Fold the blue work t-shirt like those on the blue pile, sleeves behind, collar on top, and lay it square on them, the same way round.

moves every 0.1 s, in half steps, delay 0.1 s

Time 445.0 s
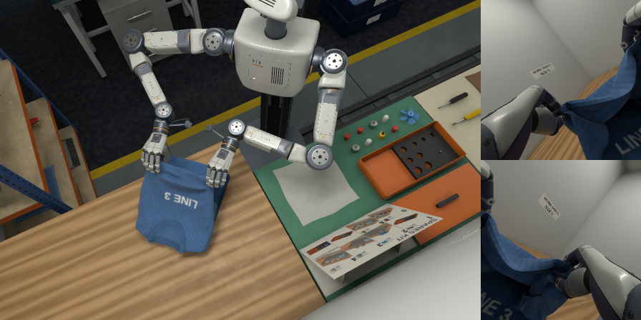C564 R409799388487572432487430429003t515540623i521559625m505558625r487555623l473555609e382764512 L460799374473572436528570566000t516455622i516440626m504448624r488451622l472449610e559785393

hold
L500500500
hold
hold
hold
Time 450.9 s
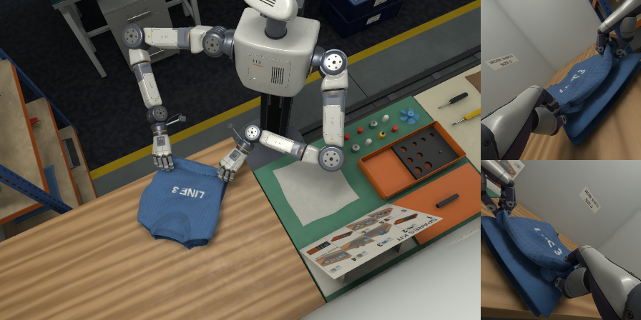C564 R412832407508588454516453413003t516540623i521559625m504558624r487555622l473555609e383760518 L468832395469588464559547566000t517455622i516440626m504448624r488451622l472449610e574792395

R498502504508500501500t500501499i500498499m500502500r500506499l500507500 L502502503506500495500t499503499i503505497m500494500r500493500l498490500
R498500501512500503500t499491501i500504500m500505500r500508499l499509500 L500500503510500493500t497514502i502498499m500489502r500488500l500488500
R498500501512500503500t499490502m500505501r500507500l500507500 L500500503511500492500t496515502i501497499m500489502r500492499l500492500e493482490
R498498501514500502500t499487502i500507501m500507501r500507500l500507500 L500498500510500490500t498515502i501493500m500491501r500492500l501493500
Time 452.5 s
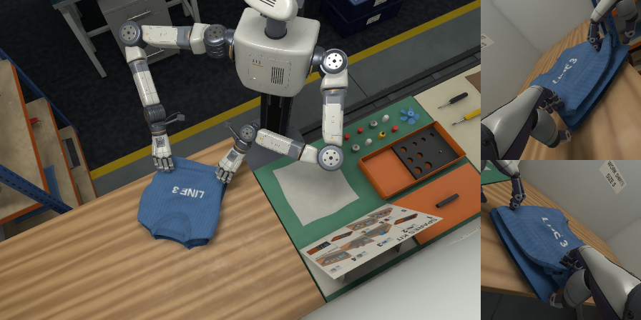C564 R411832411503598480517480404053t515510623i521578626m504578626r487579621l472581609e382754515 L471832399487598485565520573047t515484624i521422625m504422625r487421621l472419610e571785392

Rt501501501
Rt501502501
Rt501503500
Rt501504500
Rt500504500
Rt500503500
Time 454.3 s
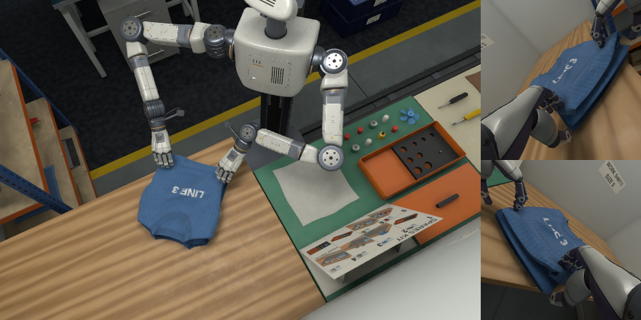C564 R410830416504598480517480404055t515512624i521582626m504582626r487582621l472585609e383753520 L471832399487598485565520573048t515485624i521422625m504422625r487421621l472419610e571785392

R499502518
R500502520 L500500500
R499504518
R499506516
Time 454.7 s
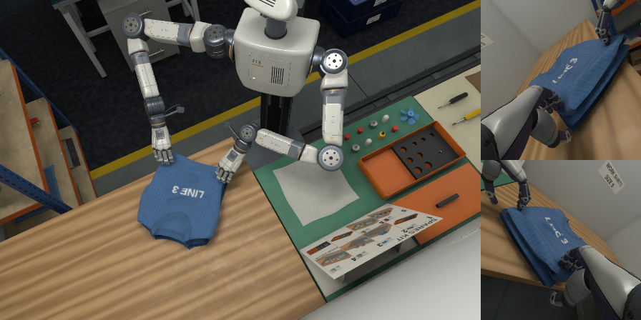C564 R410830420504598480517480404055t515512624i521582626m504582626r487582621l472585609e384753524 L471832399487598485565520573048t515485624i521422625m504422625r487421621l472419610e571785392

R498506514t500498500i500502500m500502500r500503500l500502500 Lt500502500i500498500m500498500r500498500l500498499
R500496513i500503500m500503500 L500492500t500506500i500494500m500494500r500494500l500495500
R500480513t500498500 L500478500
R500468510 L500466500l500497500
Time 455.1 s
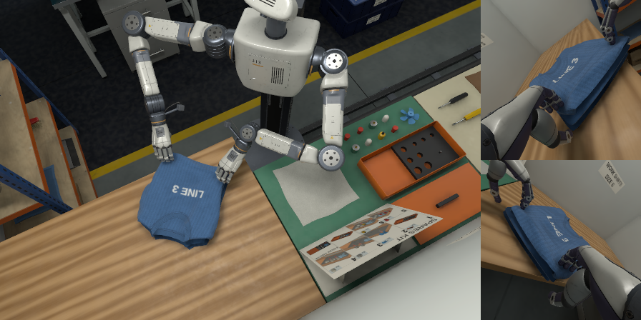C564 R410831423504598480517480404058t515510624i521584626m504584626r487584621l472587609e384753527 L471832399487598485565519573053t515487624i521419625m504419625r487419621l472416609e571785392

R498466511 L500464500e497478490
R499474506 L500474500
R500488503
L500498500
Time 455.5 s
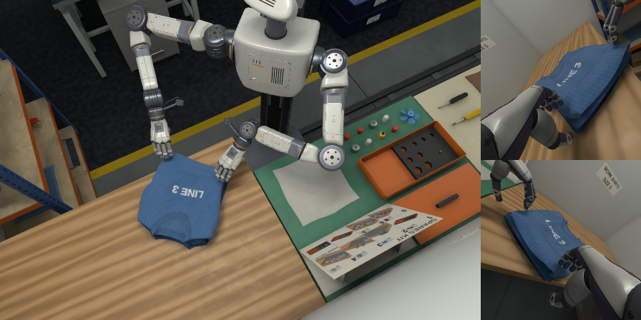C564 R410825425504598480517480404060t515510624i521585626m504585625r487585621l472587609e386752532 L471825399487598485565520573060t514490624i521416625m504416625r487415621l472413609e570781390

hold
hold
R483496480502506496500t500491500i500508500m500508500r501509500l501504499 L506494478502496503500t501508500i500492500m500492500r500492500l500493498
R464490459504512495500t500480499i500519499m500520500r501518500l501513495 L514488455505490504500t501516500i500481500m500480500r500484500l500484494
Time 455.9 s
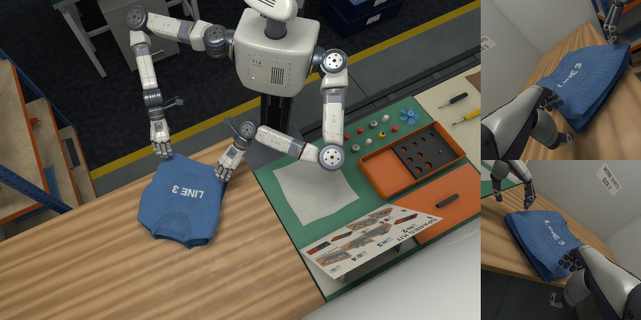C564 R409824425504598480517480404061t515509624i521585626m504585626r487585621l472587609e386752532 L471825399487598485565520573060t515491624i521415625m504416625r487415621l472413609e570781390

R454486445504516492500t501482499i500519499m500520500r500520500l500514495 L517486440508486504500t501518499m500480500r500481500l500484493
R453486443504516492500t500488498 L516486441508486504500t500514498r500488500
R452486446504516492500l500505498 L517484442506486505500i500496499r500494500e529484496
R452484446502516493500l500503498 L517484442506486505500e526482495
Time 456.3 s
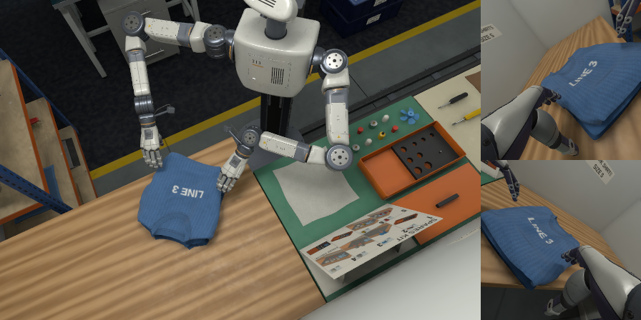C564 R401822414507598483506482402096t515489623i521605624m504606626r487606622l472602604e384753525 L474822388485598489558517580096t515511623i521397625m504394625r487395622l472398603e576780389

R453486447502516493500t500499500 L517484442506486505500
R454486445502516493500 L516486441508486504500
R452486446505516494500e492494449 L517484442508486504500
R455488446505514494500e493492448 L514486442506486505500e512490499
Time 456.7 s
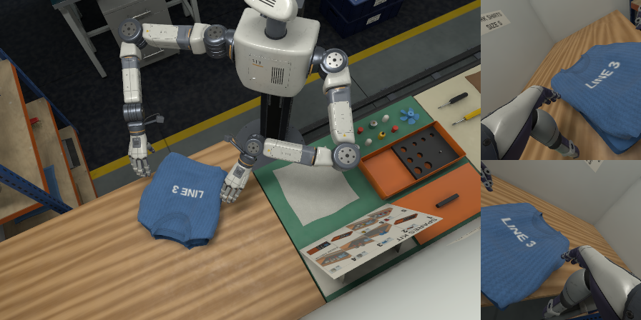C564 R392819404511598484494485401096t515487623i521604625m504606626r487607622l473601604e382753516 L477819376483598492549515586096t515512623i521396625m504394625r487393622l473398603e581777389

R463496448504512495500e495494446 L507496442505488504500e506492498
R472506449503512498500e497500445 L499508441506490501500
R477512450503512498500 L490508440506490501500
R480514450503510498500 L489512441506490501500
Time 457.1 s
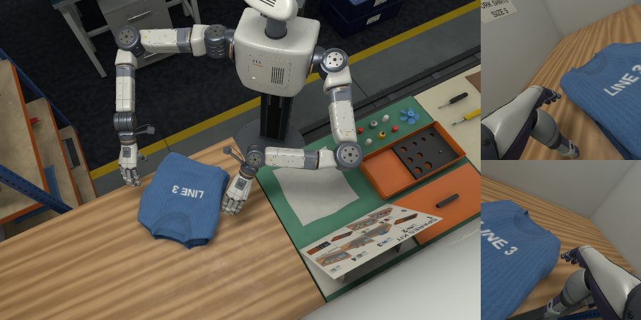C564 R385819393513598486485488402096t515488623i521604625m504606626r487607622l473601604e381752504 L478819365482598495542512590096t515512623i521396625m504394625r487393622l473398603e582775388

R480514450503510498500 L489512441504490499500
R480512450505510496500 L489512441504490499500
R480512450506510498500 L490512440503490500500
R480512450504510499500 L491514442504490502500
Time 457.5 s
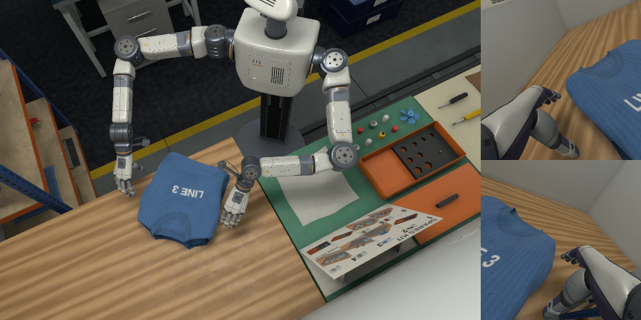C564 R381821383515598488478491403096t515488623i521604625m504606626r487607622l473601604e381753493 L476821353482598498535508593096t515512623i521396625m504394625r487393622l473398603e577776388

R480514450503510498500 L491514442506490501500e470494497
R481512454503508498500e512502449 L491510444506490501500
R487506470502506499500 L492504463
L498504487
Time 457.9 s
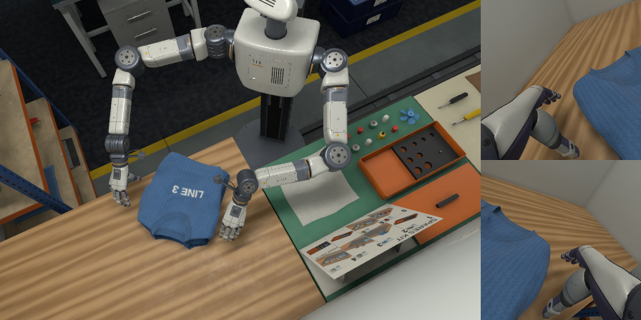C564 R377824374515598490472495404096t515488623i521604625m504606626r487607622l473601604e383754482 L474824342482598500529505596096t515512623i521396625m504394625r487393622l473398603e572775388

hold
R500500503
hold
hold
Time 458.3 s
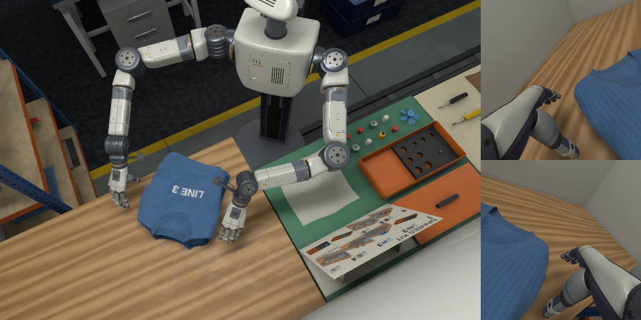C564 R377824373515598490471494404096t515488623i521604625m504606626r487607622l473601604e384754480 L474824341482598500529505596096t515512623i521396625m504394625r487393622l473398603e571775388

hold
hold
hold
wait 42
R498514501503502500500t500505502i500495501m500495500r500495500l499497502 L497510500502498499500t500491502i500505501m500505500r500505500l500505502
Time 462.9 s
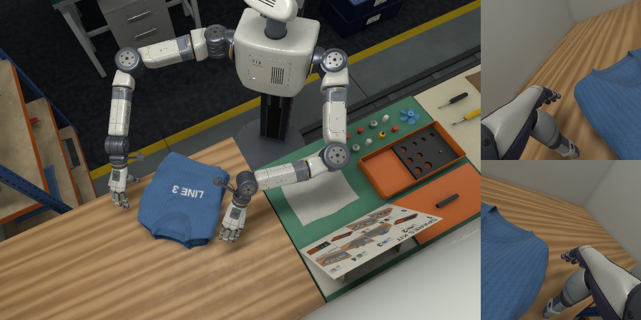C564 R377824373515598490471494404096t515488623i521604625m504606626r487607622l473601604e383754480 L474824341482598500529505596096t515512623i521396625m504394625r487393622l473398603e571775388

R498528501i500495501 L496522498i500505501
R498536501503502500500i500497500m500496500r500495500 L493530498503496498500t500493501i500503500m500505500r500504500
R498536501503504500500t500505501i500502499m500496500r500495500 L493530498i500498499m500505500r500504500
R498536504504504499500t500504500m500496500 L493528498503496498500r500504500
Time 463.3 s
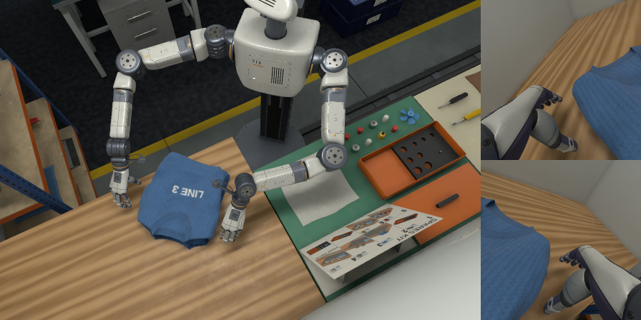C564 R376829374515599491470496405091t515493624i521595627m504601626r487601622l472598606e384755479 L473828341483598501527503596087t515504625i521405627m504400625r487399622l473406607e569777388

R498536504504504499500m500496500 L496528498i500496498
R497534502503504500500t500502501i500506499m500499500 L494528499502496499500t500497500i500493498
R500536503503504500500t500512502i500501500m500497500 L494528499502496499500t500491501i500496499m500502500
R498534501503504500500t500500499i500503499m500499500 L493528498503496498500t500501500i500497498m500501500
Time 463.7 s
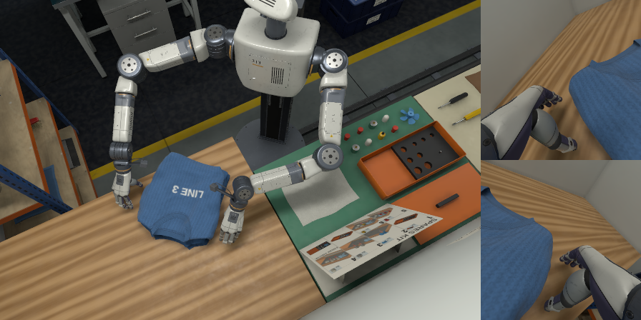C564 R376836374515599493467499406086t515497625i521598627m504597626r487598622l472598606e385758477 L472834340484599502525502597084t515501625i521403627m504403625r487402622l473406607e566779389

R500534503i500500499 L493526498i500498499
R507520500i500502499e503500488 L487516502502498499500
R516508495t500498500 L484504505
R522498493 L479498506i500496498
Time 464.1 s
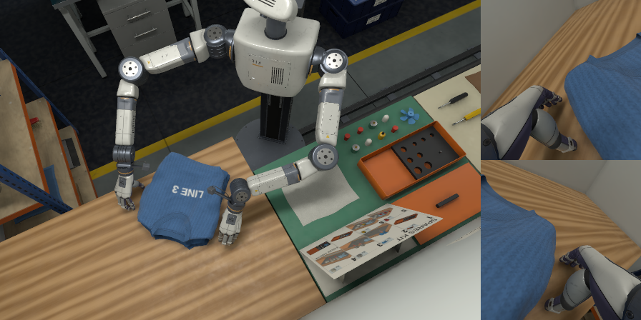C564 R376842375515599494466500406084t515497624i520595627m504596626r487598622l472598606e385760475 L470838340485599504523500597084t515503625i521405627m504404625r487402622l473406607e563781391

R524498495 L479498506i500494498
R521492494 L482494506t500494501m500501500
R518488494t500506501i500506499m500499500 L486492505t500488501i500498499m500503500
R518484494t500514501i500501500m500496500r500497500l500498501 L490490503t500485501i500501500m500504500
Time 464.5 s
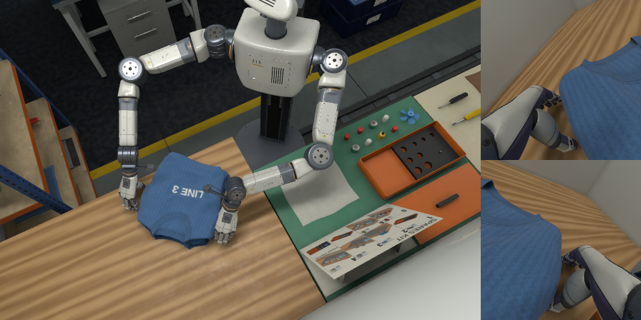C564 R381841373515599494466500406083t515497625i520595627m504596626r487598622l472598606e386758474 L467837342485599504523500597081t515500625i521404627m504404625r487402622l473406607e559781391

R516482495t500518501i500497501m500495500 L490492503t500506499i501495498m500498500
R516482495i500495501m500496500r500497500l500498501 L491492502i501494498
R516484495t500504499m500497499r500497500l501497501 L490492503
R518484494t500498499i500500499m500497500r500496500l501496502 L490490503i500495498
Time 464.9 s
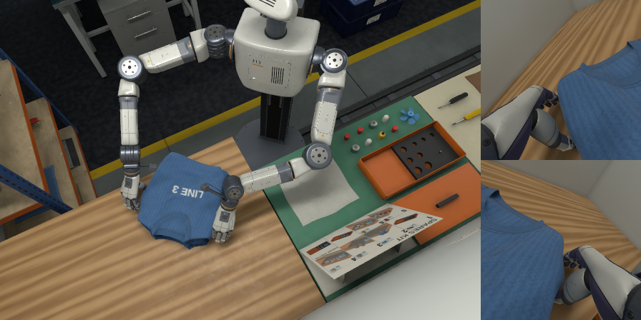C564 R384837372514599494466500406063t515515626i520594628m504591625r487594622l472596607e386757474 L465835342485599504523500597082t515501625i521405627m504404625r487402622l473406607e557780391

R518484494t500496499i500500499m500497500r500494500l500495502 L488490504
R518482494i501499498m500497500r500494500l500495502 L490490503e490488497
R518484494t500498500m500497500r500495500l500496501 L490492503t500497500i500493498m500501500r500503500l499498499
R518490494t500498500r500496500l500497500 L488496504t500491501i500495499m500502500
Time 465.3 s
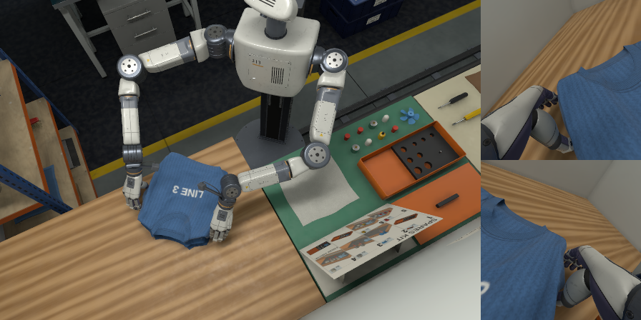C564 R388834371515599494466499406063t515511625i521592626m504587625r488587621l472589609e386756473 L462833343485599504523500597084t515503624i521405627m504403625r487402622l473406607e555779391

R518496494t500499500i500499500m500498500r500497500l500497500 L485500506t500486501i500499500m500504500
R518500494 L484500505i500502500m500504500r500502500l499498499
R519500496t500499500 L484500505t500496500i500502500r500502500l499499500
R519502496r500499500 L484500505m500503500r500504500l499500500
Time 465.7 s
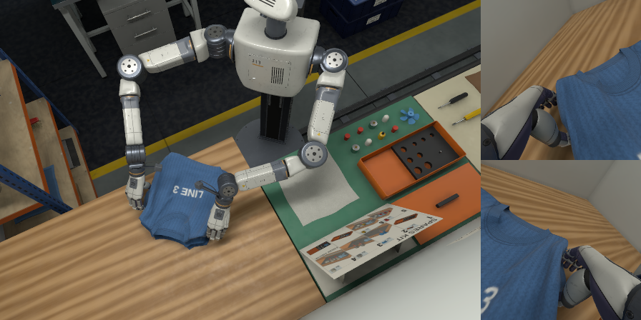C564 R391833370514599494466499406063t514510625i521591625m504585625r488584621l472586609e386755473 L459833344485599504523500597070t515490625i521404627m504407625r487406622l473408608e553778392

R521502494502500499500 L484500505t500502499i500500499r500504500l500501500
L490500503t500503499
Ri500501500 Lm500501500r500502500l500501501
Lt501501500i500501500m500502500r500503500l500502501
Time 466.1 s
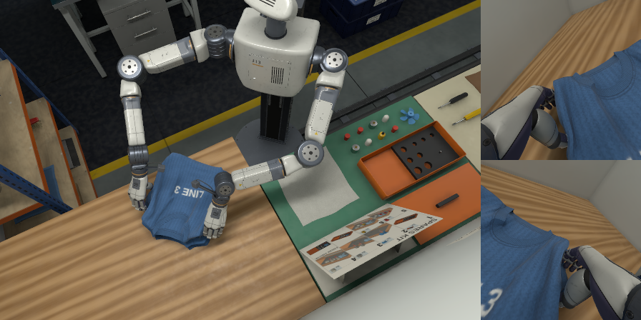C564 R394833369515599495466500406063t513510625i521591626m504585625r488583622l472585609e386755472 L457833345485599504523500597071t514492624i521404626m504410625r488410622l473409608e550778392

hold
Lr500502500
Rt502499500 Lm500501500l500501500
R504504499 L497502500t500501500
R510504497e502492493 L493502500
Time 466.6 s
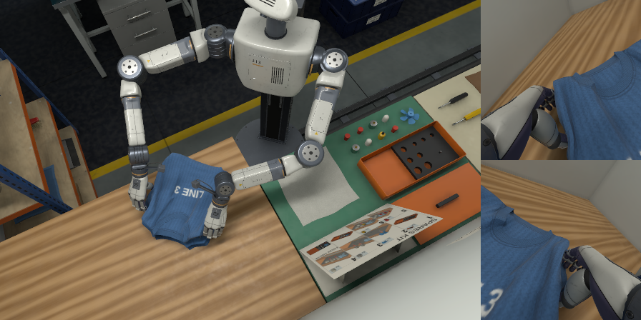C564 R394833369515599495466500406064t513510625i520591626m504585625r488583622l472585609e386755472 L457833344485599504523500597069t515492624i521405626m504412625r488413622l473411609e550778392

R514504495e504492489 L488500504
R518504494500500500500e502500493 L486500505
R516506495e502504493 L485502504
R518506497 L487504502
